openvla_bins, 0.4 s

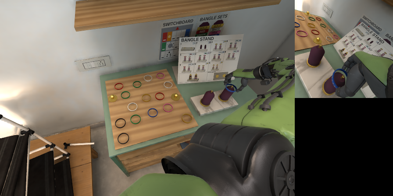R 479 -67 763, 0 60 80, -63 -63 46, 53, tips 14 10 124, 21 79 125, 4 78 126, -12 73 122. Base. Head -37 53. Camera 707, 0 -60 -80

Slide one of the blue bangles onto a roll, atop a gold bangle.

128 136 139 129 138 143 103 128 128 128 128 128 128 128 128 128 128 128 128 128 128 128 128 128
